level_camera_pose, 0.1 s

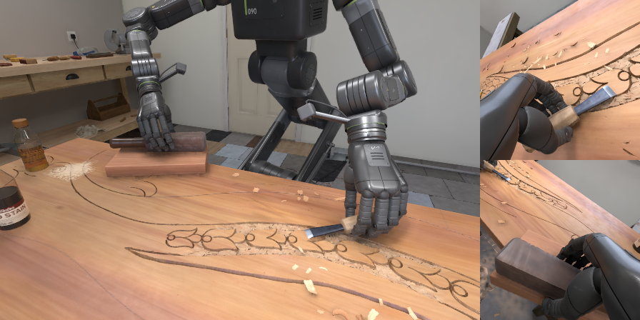R -187 260 651, 32 94 -10, 7 -13 -99, 59, tips 15 9 124, 21 84 126, 4 83 125, -12 82 122, -27 83 110. L 199 291 352, -2 100 0, -3 0 100, 25, tips 15 -27 124, 21 -66 125, 4 -66 125, -12 -65 122, -28 -63 109. Camera 339, 0 44 90, 100 0 0
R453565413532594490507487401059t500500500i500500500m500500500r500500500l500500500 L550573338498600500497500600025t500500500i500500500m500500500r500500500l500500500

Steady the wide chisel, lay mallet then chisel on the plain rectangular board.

R453565413532594490507487401056t500502500i500499500r500501500l500502500 L550573338498600500497500600010t500472490i499515496m500508497r500505498l500499500
